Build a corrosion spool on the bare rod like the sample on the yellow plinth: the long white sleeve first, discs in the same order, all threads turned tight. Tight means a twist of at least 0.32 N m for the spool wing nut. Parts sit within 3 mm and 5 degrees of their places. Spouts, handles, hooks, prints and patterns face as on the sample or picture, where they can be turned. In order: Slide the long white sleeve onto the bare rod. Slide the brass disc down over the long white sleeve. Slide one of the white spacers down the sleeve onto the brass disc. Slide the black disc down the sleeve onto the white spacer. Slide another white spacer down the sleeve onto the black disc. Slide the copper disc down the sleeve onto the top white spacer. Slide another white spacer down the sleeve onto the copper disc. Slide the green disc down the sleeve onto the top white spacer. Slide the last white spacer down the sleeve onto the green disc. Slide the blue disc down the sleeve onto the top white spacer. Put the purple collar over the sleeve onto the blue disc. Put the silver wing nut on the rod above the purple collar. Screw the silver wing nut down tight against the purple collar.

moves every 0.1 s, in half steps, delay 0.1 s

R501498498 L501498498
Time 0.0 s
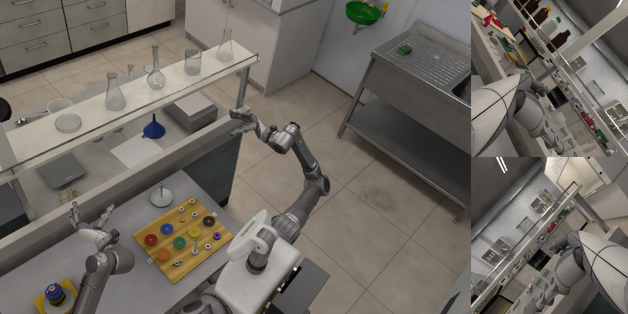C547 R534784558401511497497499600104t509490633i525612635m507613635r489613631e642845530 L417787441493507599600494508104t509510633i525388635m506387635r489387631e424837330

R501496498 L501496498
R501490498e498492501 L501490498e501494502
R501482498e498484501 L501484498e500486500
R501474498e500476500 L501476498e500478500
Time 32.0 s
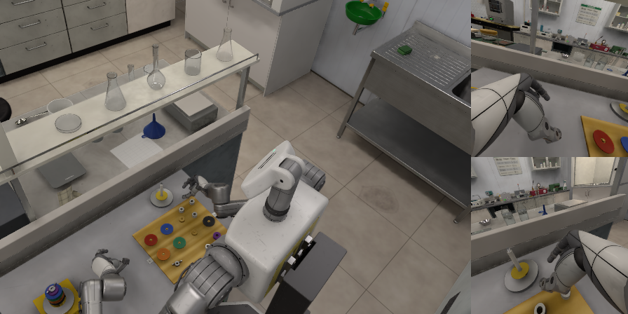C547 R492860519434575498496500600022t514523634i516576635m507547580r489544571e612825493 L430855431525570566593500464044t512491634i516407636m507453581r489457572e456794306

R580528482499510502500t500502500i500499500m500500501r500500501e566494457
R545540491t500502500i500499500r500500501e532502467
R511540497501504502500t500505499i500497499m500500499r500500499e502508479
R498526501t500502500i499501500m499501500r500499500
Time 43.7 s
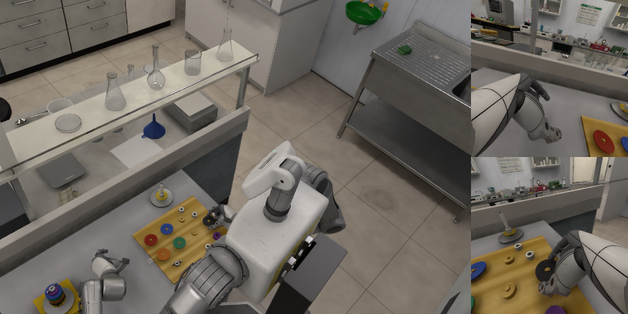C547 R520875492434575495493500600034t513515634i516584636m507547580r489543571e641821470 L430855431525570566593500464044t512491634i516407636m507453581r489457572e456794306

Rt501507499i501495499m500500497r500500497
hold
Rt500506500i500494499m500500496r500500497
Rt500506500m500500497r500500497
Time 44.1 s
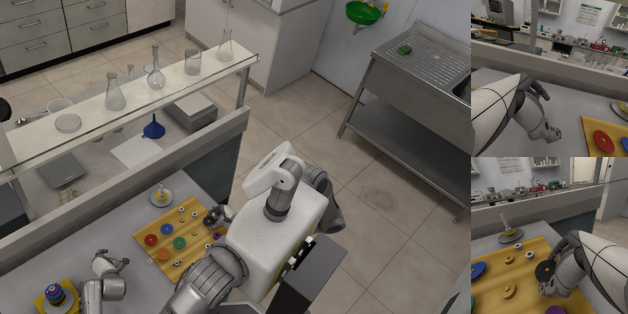C547 R520875492434575495493500600033t513515634i517581635m507547577r489543569e641821470 L430854431525570566593500464044t512491634i516407636m507453581r489457572e456794306

Rt500506500m500500497r500500497
Rt500506500m500500497r500501497
hold
R502490499
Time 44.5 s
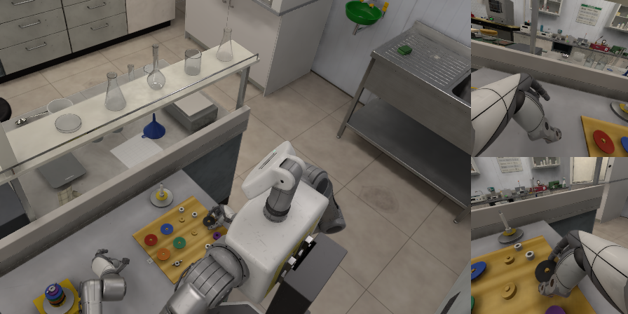C547 R520875492434575495493500600033t513514634i516581635m507547573r489544565e641821470 L430855431525570566593500464044t512491634i516407636m507453581r489457572e456794306

R502472499e502496512
R497456503e499496519
R488446508e492500521
R472446517e476506524
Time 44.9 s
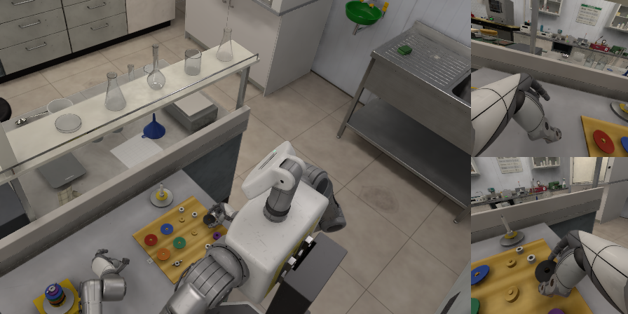C547 R520869492434575495493500600033t513514634i516581635m507547572r489544564e641821472 L430855431525570566593500464044t512491634i516407636m507453581r489457572e456794306

R451450525e453514533
R433454535e435522540
R423456542e422522546
R418458546e414520549
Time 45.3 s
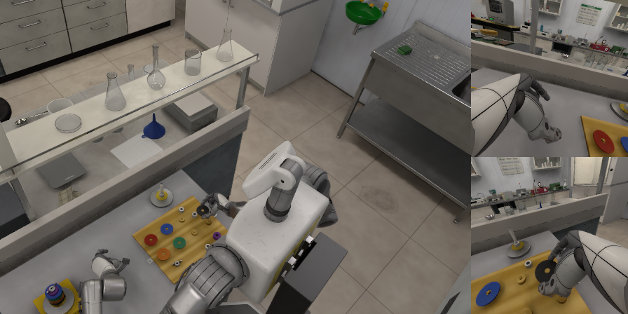C547 R512860496434575495493500600033t513514634i516581635m507547572r489544564e632823479 L430854431525570566593500464044t512491634i516407636m507453581r489457572e456794306

R416458546500498500500e410514548
R416460546e408508548
R415460544e407504547
R416468546t500506500m500501499r500501499e406498543
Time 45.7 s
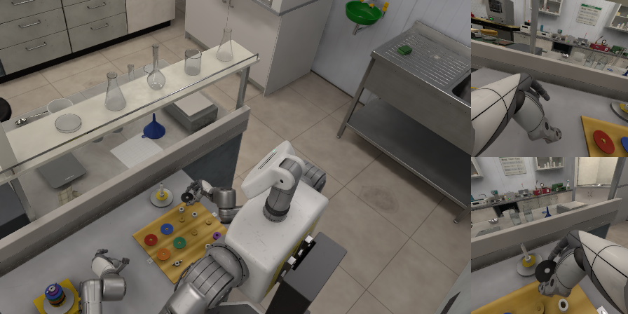C547 R494852506435575494492500600033t513514634i516581635m507547572r489544564e613826489 L430855431525570566593500464044t512491634i516407636m507453581r489457572e456794306

R414474549t500506500e407494538
R418486546502498499500t500506499e416492532
R430502538t500506499i501495500e430492523
R448512528t500506499e448494514
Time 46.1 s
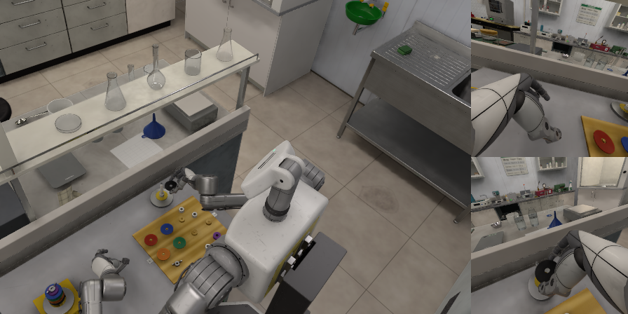C547 R473846517435576494491500600034t513514634i516581635m507548571r489545563e594826497 L430855431525570566593500464044t512491634i516407636m507453581r489457572e456794306

R470514519t500506500
R486516510t499505499
R497518505t499505500i500494499
R502516501t499506499
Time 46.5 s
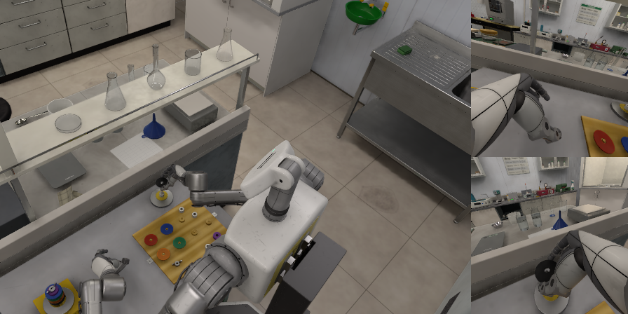C547 R464849521435576494491500600033t513515634i517581636m507548571r489545563e587825498 L430855431525570566593500464044t512491634i516407636m507453581r489457572e456794306

Rt499506500
R502500499t500506499
Rt500506499
Rt500506499
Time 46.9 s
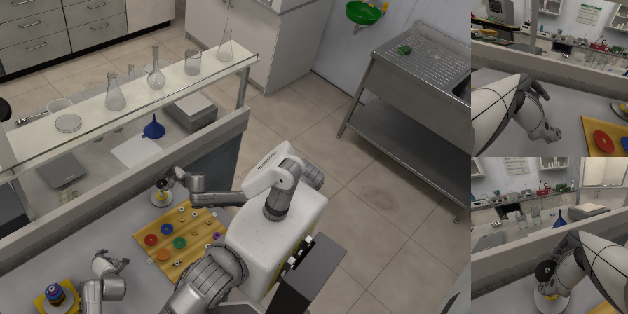C547 R464851521435576494491500600034t513514634i516581635m507548571r489545563e587825497 L430855431525570566593500464044t512491634i516407636m507453581r489457572e456794306

R502498499499500502500t500506500
R502500501497500505500t500506500
R502504501497500505500t500506500
R502508501t500506500
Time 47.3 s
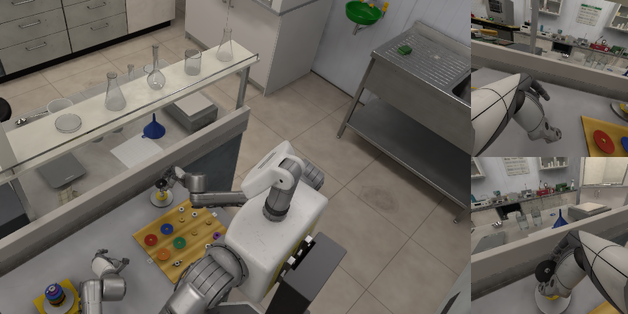C547 R464851521434575493491501600034t513514634i516581635m507548571r489545563e587825497 L430855431525570566593500464044t512491634i516407636m507453581r489457572e456794306

R502512499t500506500
R504516499t500506499
R504524499t500506499
R502538499t500506499e500504494
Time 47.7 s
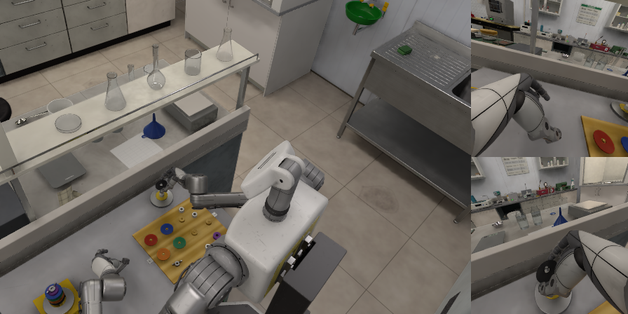C547 R464854521433574493491501600034t513514634i516580635m507548571r489545563e588826496 L430855431525570566593500464044t512491634i516407636m507453581r489457572e456794306

R502548499t500505500i500495499e498504492
R502550499t500504500i500496500e498506486
R504546499t500504500i500497500e496506487
R504530501t500499501i500502501m500499509r500498508
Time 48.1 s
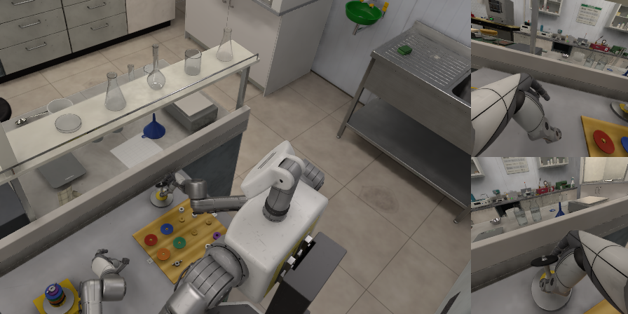C547 R463864521433574493491501600023t514522633i516574634m507548571r489545563e588827494 L430854431525570566593500464044t512491634i516407636m507453581r489457572e456794306

Rt500502501i500499501
Rt501504501i500497501
Rt501505500i500495500
Rt501506500i500494500
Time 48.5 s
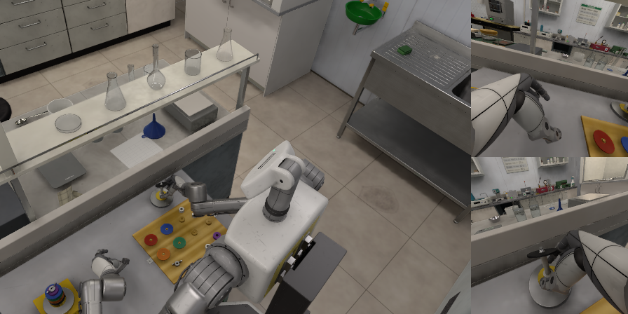C547 R464868521433574493491501600020t514524634i517574636m507547579r489543571e588828493 L430855431525570566593500464044t512491634i516407636m507453581r489457572e456794306

Rt501505500i500494500
Rt501505500i500494500
Rt501504500i501494500
Rt501505500i501494500
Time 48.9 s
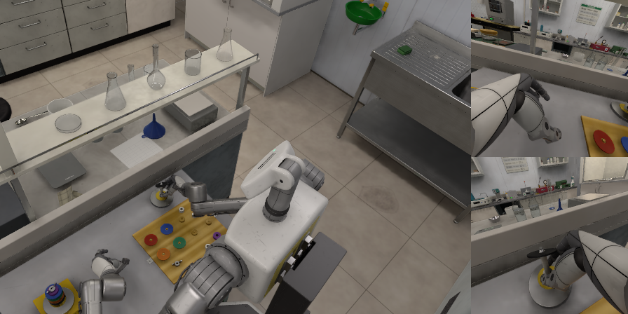C547 R464868521433574493491501600009t515531634i517566636m507547580r489543571e588828493 L430855431525570566593500464044t512491634i516407636m507453581r489457572e456794306

Rt501505500i501494500
Rt501505500i501494500
Rt500502499i500497499
Rt500500499i500499499
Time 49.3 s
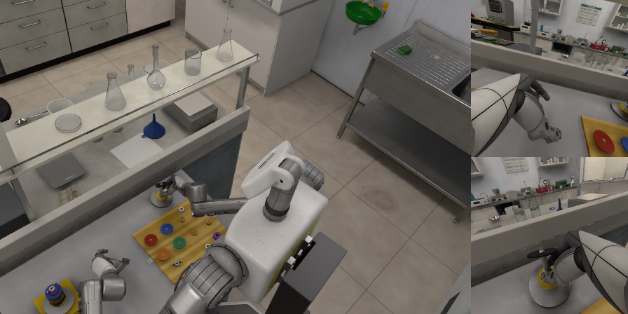C547 R464868521433574493491501600002t516535635i518560636m507547580r489543571e588828493 L430855431525570566593500464044t512491634i516407636m507453581r489457572e456794306

Rt499497499i499506499
Rt499495500i498514500
Rt499494500i498518500
Ri499509499
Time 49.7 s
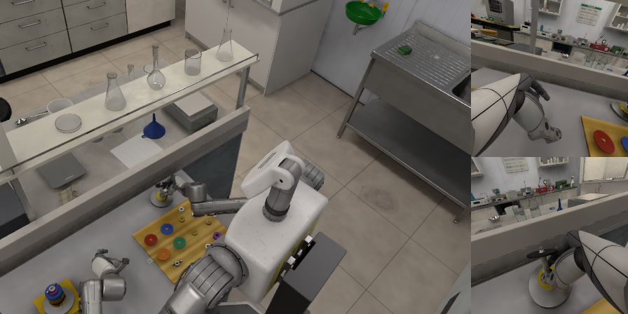C547 R464868521433574493491501600007t515532634i517564636m507547580r489543571e588828493 L430855431525570566593500464044t512491634i516407636m507453581r489457572e456794306

hold
hold
Rt500501500
R511490501t499497500i500503500
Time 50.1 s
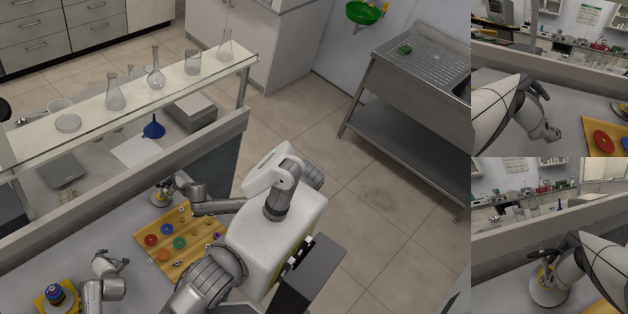C547 R464868521433574493491501600016t515528634i516573635m507547580r489543571e588828493 L430855431525570566593500464044t512491634i516407636m507453581r489457572e456794306

R521476502t499494500i500507500
R535464504t498491500i500510500
R543456504t498490500i500511500
R543448506t498489500i500511500e540488521
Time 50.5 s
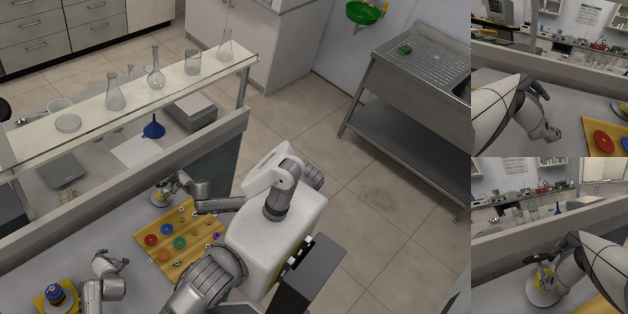C547 R469862522433574493491501600028t514520634i516582635m507547580r489543571e592827494 L430855431525570566593500464044t512491634i516407636m507453581r489457572e456794306

R541446504t499492500i500508500e535486525
R525452505495504497500e513488521
R504464505487510491500
R489476503481514487500
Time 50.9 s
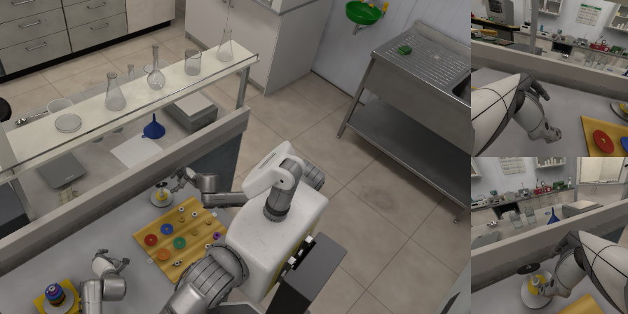C547 R475852523434575493493504600042t512511634i516591635m507547580r489543571e598825498 L430854431525570566593500464044t512491634i516407636m507453581r489457572e456794306

R484484503478516484500
R486488502475518480500
R488490502475520480500
R488490502475520480500
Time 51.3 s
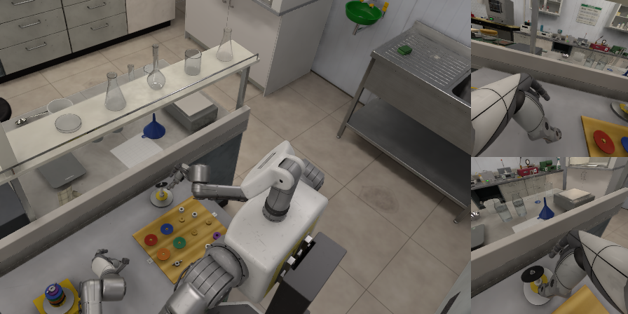C547 R472849523442581487507521598042t512511634i516591635m507547580r489543571e588825499 L430855431525570566593500464044t512491634i516407636m507453581r489457572e456794306

R489492503476520482500e433488506
R486492502478518482500
R486490502478516484500
R487490504481514487500
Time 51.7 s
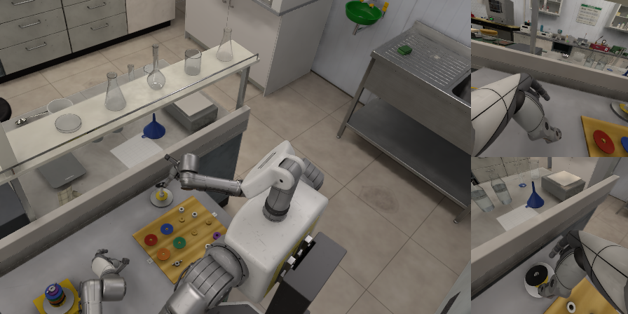C547 R469848523451585480524535591042t512511634i516591635m507547580r489543571e574823499 L430855431525570566593500464044t512491634i516407636m507453581r489457572e456794306

R489492503486510489500
R494494502494506493500
hold
hold
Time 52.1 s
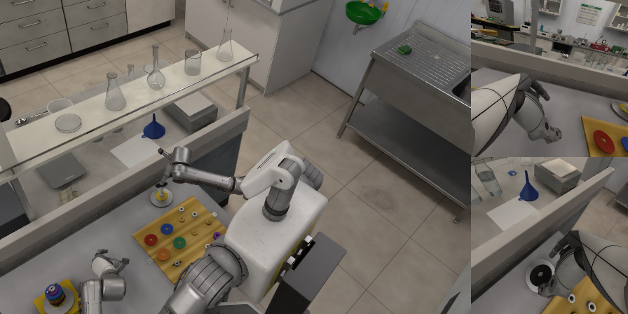C547 R467847524455586476532541586042t512511634i516591635m507547580r489543571e565821499 L430855431525570566593500464044t512491634i516407636m507453581r489457572e456794306

R502498501500500500500
hold
R499504498
R494514495
R490522495
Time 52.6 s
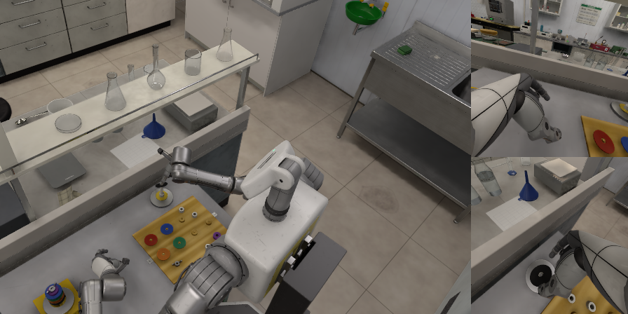C547 R467847524455586476532541586042t512511634i516591635m507547580r489543571e565821499 L430855431525570566593500464044t512491634i516407636m507453581r489457572e456794306

R489520493
R492518494
R494516493
R497512497
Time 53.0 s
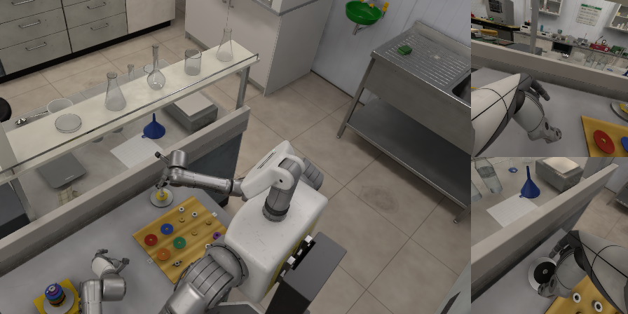C547 R464852522455586476532541586042t512511634i516591635m507547580r489543571e563821497 L430855431525570566593500464044t512491634i516407636m507453581r489457572e456794306

hold
hold
Rt500503500i500497500
Rt501506500i500494500
Rt501505500
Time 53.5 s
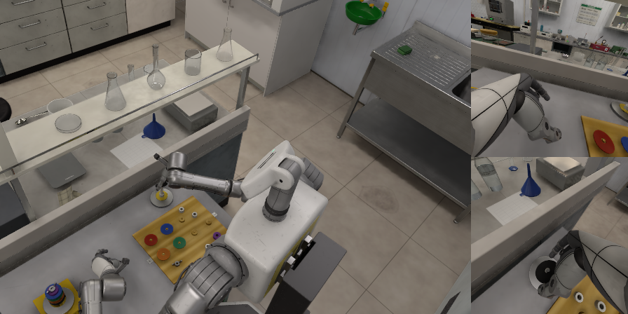C547 R463854522455586476532541586041t512512634i516591635m507547580r489543571e563822496 L430855431525570566593500464044t512491634i516407636m507453581r489457572e456794306

Rt500498500i500495500
Ri500495500
Ri500495500
Rt500498500i500495500
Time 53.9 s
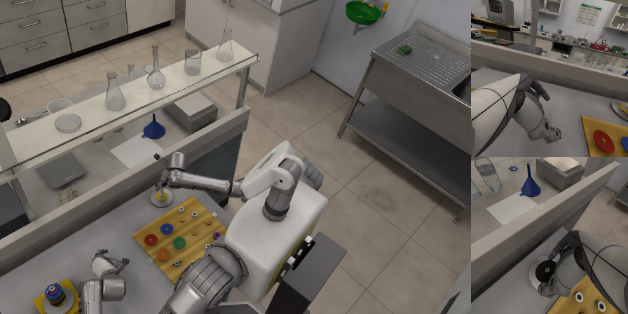C547 R463854522455586476532541586036t512513634i516583635m507547580r489543571e563822497 L430855431525570566593500464044t512491634i516407636m507453581r489457572e456794306

Ri500499500
Rt500503500i500497500m500500499r500500499
Rt500506499i501495499m500500496r500500497
Rt500506499i501494499r500500497
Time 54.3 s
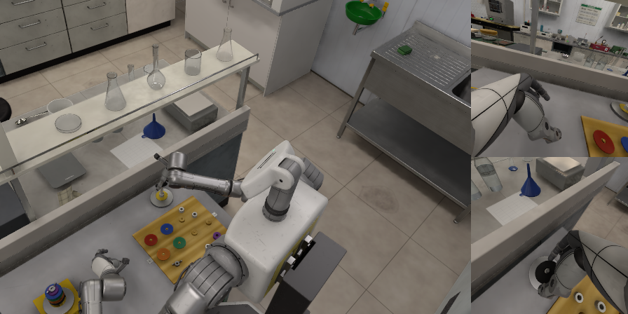C547 R463854522455586476532541586036t512512634i516581635m507547580r489543571e563822497 L430855431525570566593500464044t512491634i516407636m507453581r489457572e456794306

Rt500505499i501493499m500500497r500500497
Rt500505500m500500497r500500497
Rt500505500m500500497r500500497
Rt500505500m500500497r500501497
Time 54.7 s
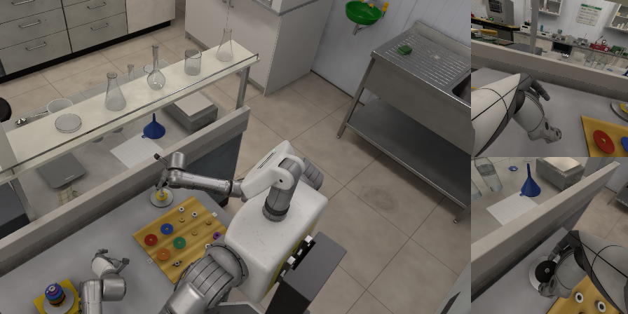C547 R463854522455586476532541586034t513513634i517580635m507547575r489543567e563822497 L430855431525570566593500464044t512491634i516407636m507453581r489457572e456794306

Rt500505500
hold
hold
R504498499507500504500
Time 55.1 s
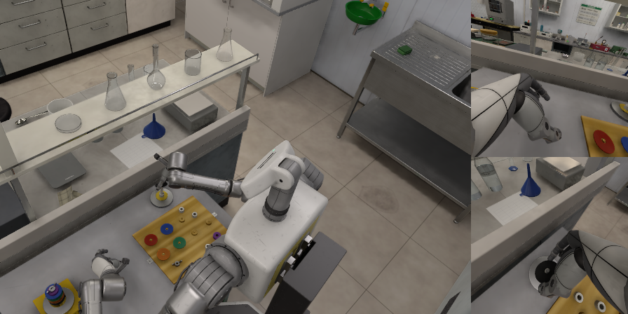C547 R463854522455586476532541586034t512513634i517580635m507547572r489544564e563822497 L430855431525570566593500464044t512491634i516407636m507453581r489457572e456794306

R503496497514500506500
R505496494522500510500e521508500
R507496494529500512500
R507496494532500516500
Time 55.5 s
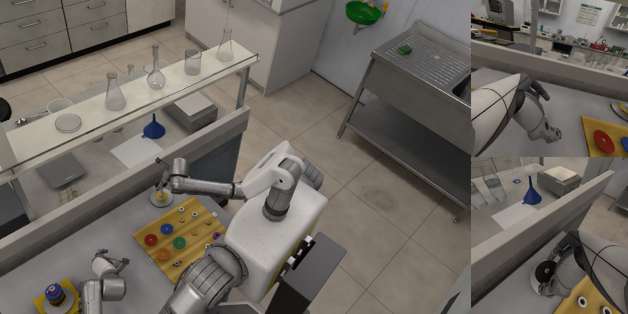C547 R463853522451586485530533589034t512513634i517580635m507547572r489544564e566823496 L430855431525570566593500464044t512491634i516407636m507453581r489457572e456794306

R504496493534500517500
R507498494534500517500
R507498494534500517500
R505498496532496516500e525504501
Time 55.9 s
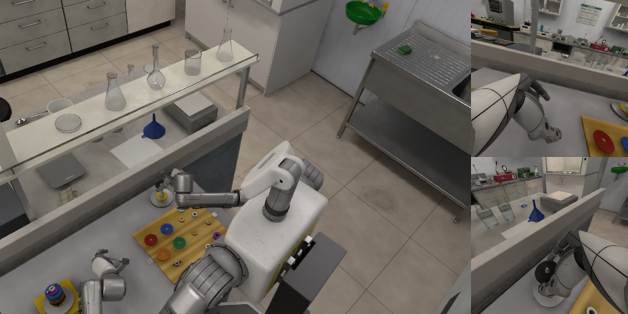C547 R464853521441580508528511595034t512513634i517579635m507547572r489544564e572826494 L430855430525570566593500464044t512491634i516407636m507453581r489457572e456794306

R505498496525492513500
R504496501514480511500
R504496505504468507500
R504496507499464504500e544478549
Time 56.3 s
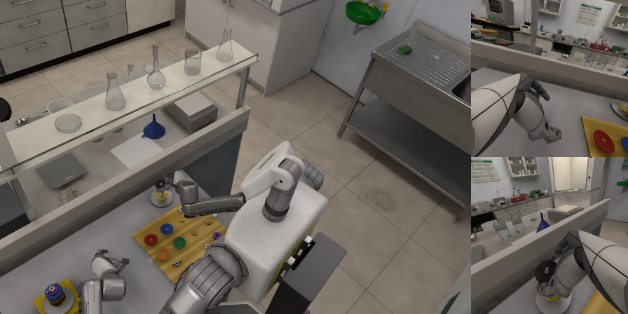C547 R464852521434574515520498598034t512513634i517579635m507547572r489544564e579826495 L430855431525570566593500464044t512491634i516407636m507453581r489457572e456794306

R506496505497468503500e537476547
R505496503496474501500
R502496501498482501500
R502496501499490502500
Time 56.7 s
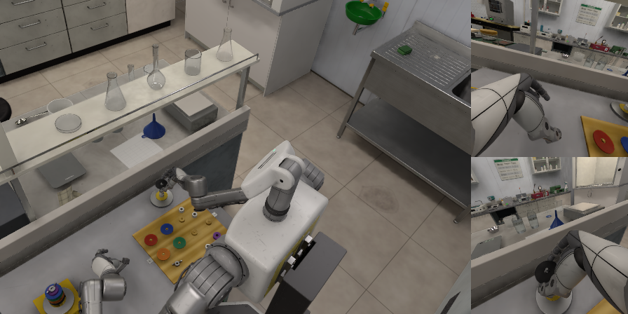C547 R464851521431572497496500600034t512513634i517579635m507547572r489544564e587822504 L430854431525570566593500464044t512491634i516407636m507453581r489457572e456794306

hold
hold
R502498501
R502500501
R501500504501500498500
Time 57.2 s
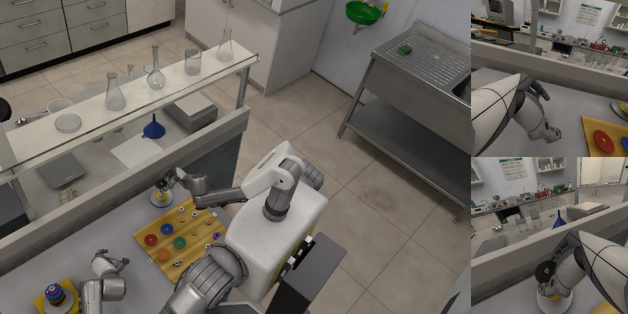C547 R464851521430572495493500600034t512513634i517579635m507547572r489544564e588821505 L430855431525570566593500464044t512491634i516407636m507453581r489457572e456794306

R501502504
hold
hold
R502498499502500499500
hold
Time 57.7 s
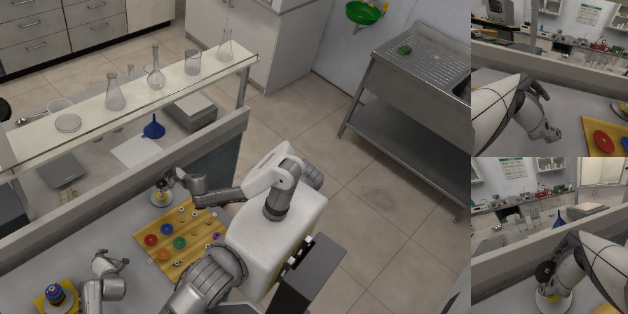C547 R464852522431573495493500600034t512513634i517579635m507547572r489544564e588821506 L430855431525570566593500464044t512491634i516407636m507453581r489457572e456794306

hold
R502502501
R502508501
R504510499
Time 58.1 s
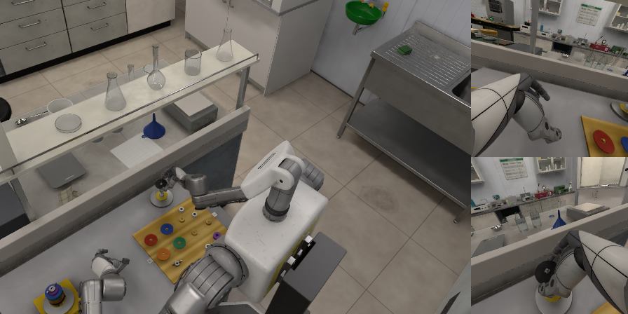C547 R463852522432573496493499600034t512513634i517579635m507547572r489544564e587821505 L430855431525570566593500464044t512491634i516407636m507453581r489457572e456794306

R504512499
R502526499t502506500i500495500m500501499r500501499
R502538499e496504493
R502550501e497506490
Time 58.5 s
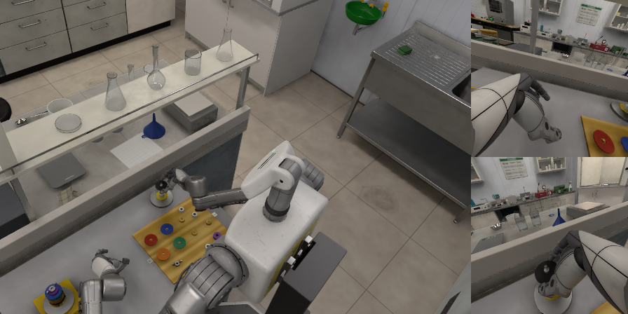C547 R464855522432573496493499600034t512513634i517579635m507547572r489544564e588822504 L430855431525570566593500464044t512491634i516407636m507453581r489457572e456794306

R502554501e495508485
R504548499e495508485
R504534499t501505500i500496499
R502518499t500501500i500499500
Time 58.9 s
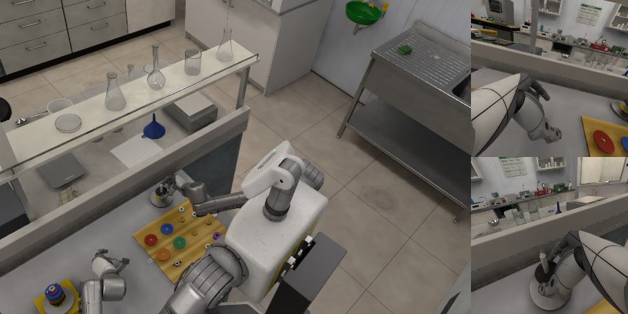C547 R464866522432573496493499600035t512513634i516579636m507548572r489545563e587823501 L430854431525570566593500464044t512491634i516407636m507453581r489457572e456794306

R502504501t500499500i501500500
Ri500501500
Rt500499500
Rt500499500i500501500
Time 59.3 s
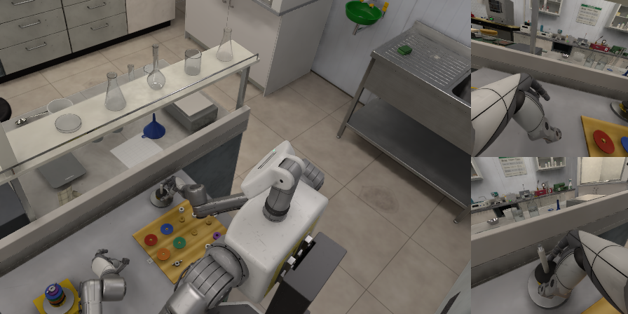C547 R464869522432573496493499600036t512512634i517580636m507548572r489545563e587824500 L430855431525570566593500464044t512491634i516407636m507453581r489457572e456794306

Rt499497500i500503500
Rt499496500i500506500m500499503r500499502
Rt500497500i500508500m500499505r500499505
Rt500500499m500500506r500499506
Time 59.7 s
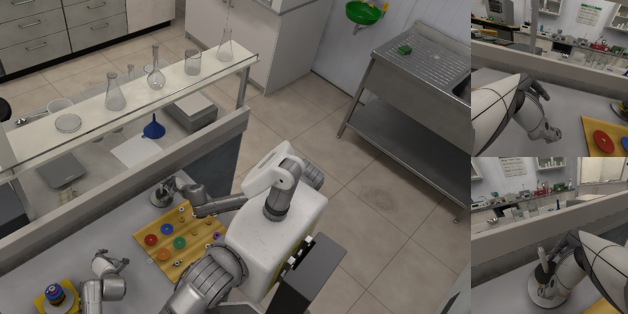C547 R464869522432573496493499600041t512509634i516584636m507548572r489545564e587824500 L430855431525570566593500464044t512491634i516407636m507453581r489457572e456794306

Rt500502500m500500505r500499505
Rt500503500
Rr500500502
Rt501503500m500500501r500500501
hold
R504496499
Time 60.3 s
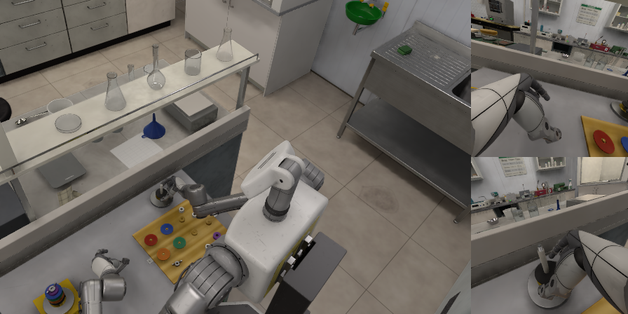C547 R464869522432573496493499600041t512511634i516589636m507547580r489544571e587824500 L430855431525570566593500464044t512491634i516407636m507453581r489457572e456794306

R516484499
R532470501t500499500i500499500
R550456500t500503500i500495500
R563452494t501506500i500492500e558488518
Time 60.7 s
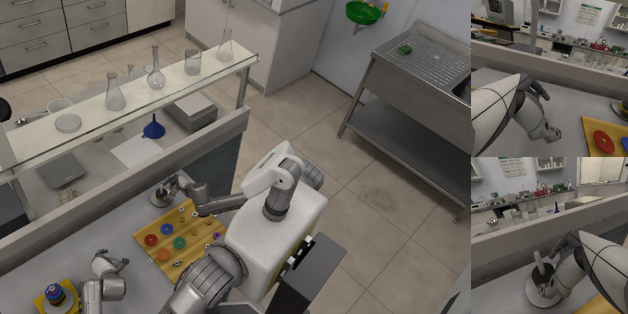C547 R468865522432573496493499600040t512512634i516589636m507547580r489544571e590823501 L430855431525570566593500464044t512491634i516407636m507453581r489457572e456794306

R579462476t502509500i500490500e571490508
R588478459t501508500i500494500e579494491
R593490449499500498500t501508500i500494499e584496479
R594498445499498498500t499497500e584494475
